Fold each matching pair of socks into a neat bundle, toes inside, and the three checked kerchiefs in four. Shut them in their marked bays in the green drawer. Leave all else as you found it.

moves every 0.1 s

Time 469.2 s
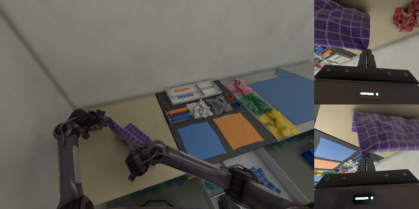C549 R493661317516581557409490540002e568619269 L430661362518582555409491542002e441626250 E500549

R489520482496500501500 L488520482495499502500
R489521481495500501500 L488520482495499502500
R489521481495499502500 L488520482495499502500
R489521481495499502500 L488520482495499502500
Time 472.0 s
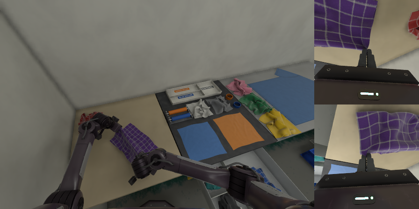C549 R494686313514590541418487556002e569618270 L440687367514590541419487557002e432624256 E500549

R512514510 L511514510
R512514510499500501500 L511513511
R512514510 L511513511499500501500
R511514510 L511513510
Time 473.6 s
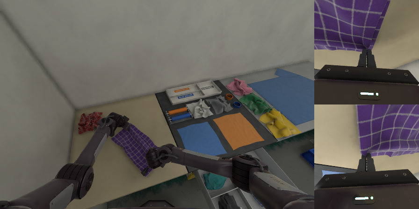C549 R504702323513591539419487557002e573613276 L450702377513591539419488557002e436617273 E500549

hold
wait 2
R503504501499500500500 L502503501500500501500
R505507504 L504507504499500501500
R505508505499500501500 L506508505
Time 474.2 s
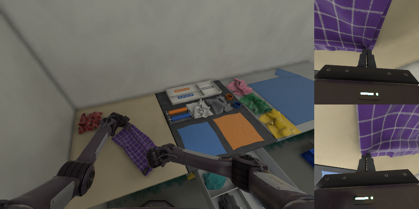C549 R505703325513591538419487557002e573613277 L451704379513592538419488557002e438616276 E500549

R505508504499500501500 L505507504
R503508501499500500500 L502506500
R500506498 L500504497
R499503496 L499502497
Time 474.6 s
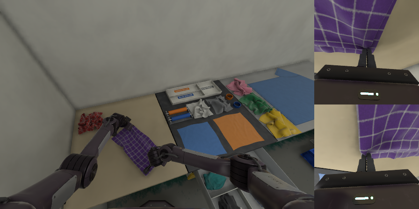C549 R506707325512592537419488557002e571613277 L452707379513592538419488557002e439613279 E500549

L499500498499500500500
hold
hold
hold
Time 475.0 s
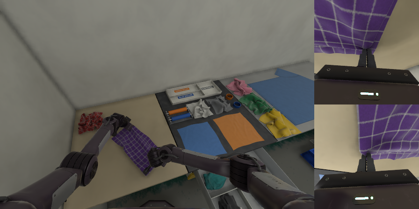C549 R506707325512592537419488557002e571613277 L452708379513592537419489558002e439612281 E500549

L500498498
R501498499 L500497498
R502495502 L501494500
R504493504 L503493502
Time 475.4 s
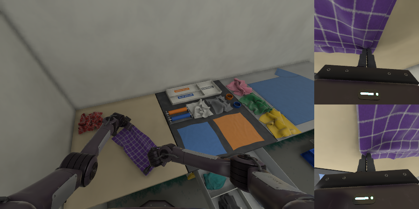C549 R506707326512592537419488557002e572613277 L452707380513592537419488557002e439613280 E500549

R504493504 L503492503
R504494503 L503492502
hold
R501498499
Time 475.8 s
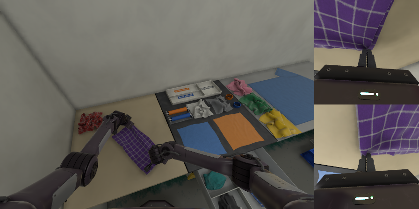C549 R507704327512592537419488557002e573613277 L453705381513592537419488557002e439612280 E500549

hold
hold
L500499499
hold
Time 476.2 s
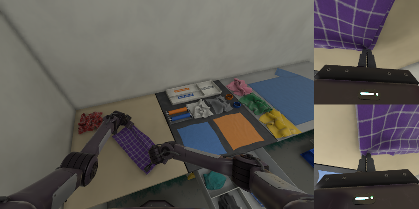C549 R507704327512592537419488557002e573613277 L453705381513592537419488557002e439612281 E500549

R502500499
R503500500
hold
hold
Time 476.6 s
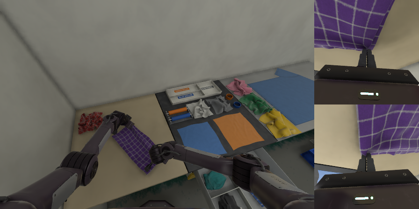C549 R508704328512592537419488557002e573613277 L453705381513592537419488557002e439612281 E500549

hold
L500497499
Re501505500 Le501506498
R501498498e502510499 L500498498e500514495
R501498498e503514498 Le498518494
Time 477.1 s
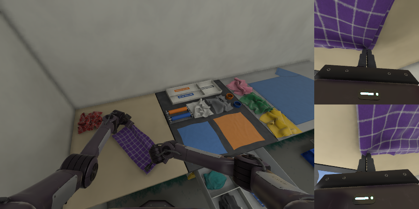C549 R508702327512592537419488557002e574613277 L453702381513592537419489557002e439614279 E500549

Re503517498 Le498519495
R501500499e503519497 Le498520495
Re502519496 Le499519497
Re501516497 L500499499e499515498
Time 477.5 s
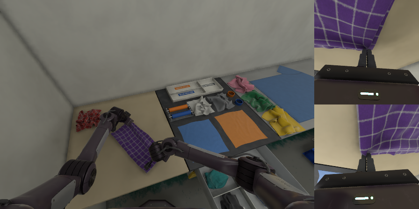C549 R508695328512592537419488557002e576613275 L453695381513592537419488557002e438616275 E500549

Re499512498 Le500511500
R500500499
hold
R501500499
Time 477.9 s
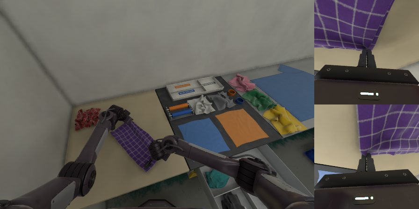C549 R508692328512592537419488557002e576613274 L453692381513592537419488557002e438617275 E500549

hold
hold
R504499503 L504499503501500501500
R507499508 L506499507
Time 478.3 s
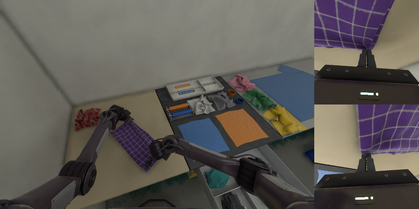C549 R509692329512592537419488557002e577613275 L454692382512592537419488557002e439616275 E500549

R508500511 L507499509
R508500510 L507500508
R505502505 L504502504
R502505500500499500500 L501504500
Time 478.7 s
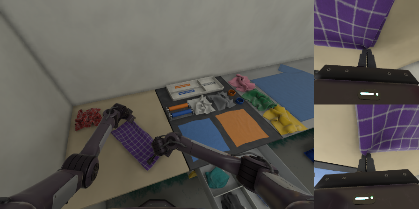C549 R511693332512592537419488557002e577612275 L456693385512592537419487557002e440613279 E500549

R500506498 L500505499
R500505499 L499505498
hold
R500501499
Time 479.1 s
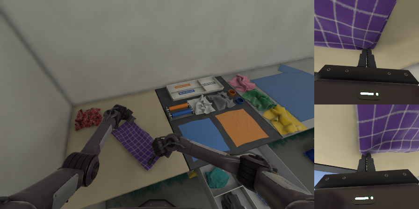C549 R511695332512592537419488557002e577612276 L456695385512592537419487557002e440613280 E500549

hold
hold
R501499498500500500532 L500499498500499500532
hold
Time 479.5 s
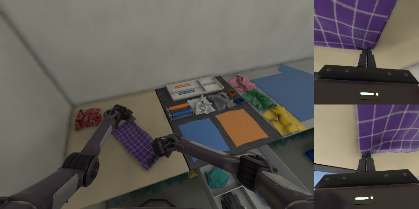C549 R511695332512592537419488557002e577612276 L456695385512592537419488557002e440613280 E500549

hold
hold
hold
hold
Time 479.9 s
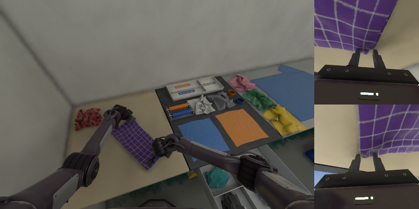C549 R511695332512592537419488557034e577612276 L456695385512592537419488557034e440613280 E500549

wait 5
L501499499
L502499499
hold
hold
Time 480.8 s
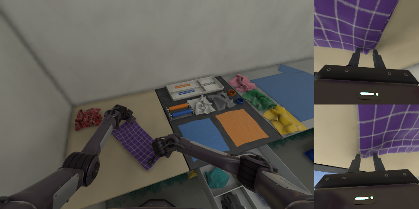C549 R511695332512592537419488557034e577612276 L456696385512592537419488557034e441613281 E500549

hold
R501489501 L502488500
R502478502 L503478500
R505476500 L502475495
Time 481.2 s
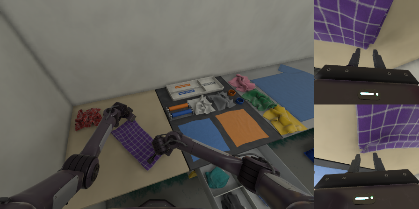C549 R512689333512592537419488557034e578612275 L457690385512592537419487557034e440614279 E500549

R505479498 L500478490
R505480498 L498479488
R505480498 L498480488
R505479498 L499480488
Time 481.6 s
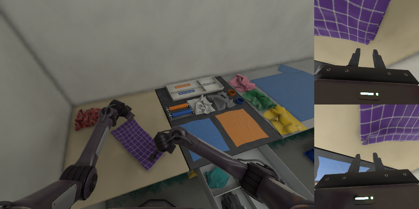C549 R514681332512592537419488557034e580615271 L456681381512592538419487557034e439618272 E500549

R505481498 L499481488
R503488499e495508491 L499488492
R501496499
hold
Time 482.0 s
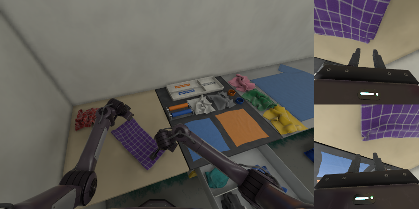C549 R515676332512592537419488557034e578618267 L456676379512592537419487557034e440620269 E500549

L500499500
hold
hold
R500498498501494498500 L503498493502501500500
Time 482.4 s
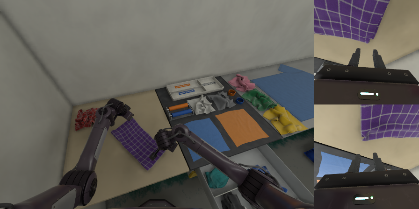C549 R515676332512592537418488556034e578617267 L456676378512592538419487557034e440620269 E500549

R499497498502487496500 L506497488504501500500
R500496499502485495500 L506497485504501500500
R500497499502485495500 L506497486504501500500
R499497498502485495500 L506497486504501501500
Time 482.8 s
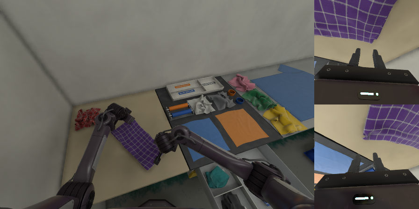C549 R515675332510590543407493535034e583613271 L458675373512589543420484557034e439623262 E500549

R499497499502485495500 L506497487504501501500
R499497499502485495500 L506497487504501500500
R499497498502485495500e510483516 L506497486504501500500
R499496498502485495500 L506497486504500500500
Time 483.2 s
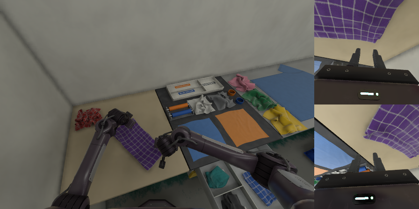C549 R514674332506588547401500513034e587608277 L461674367512587548420480557034e436625253 E500549

R499496498502485496500 L506497487504500500500
R499497498502485496500 L506497487504501500500
R500497498502485495500 L506497486504501500500
R499497498502485495500 L506497486504501500500
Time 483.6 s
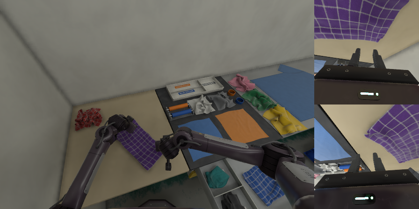C549 R514673331501586551401507490034e591601281 L463673362513584553421476556034e433626246 E500549

R498497498502485495500 L506497486504501500500
R499497498502485495500 L506497487504501500500
R499497498502485495500 L506497487504501500500
R499497498502485496500e504482512 L505497486504501500500
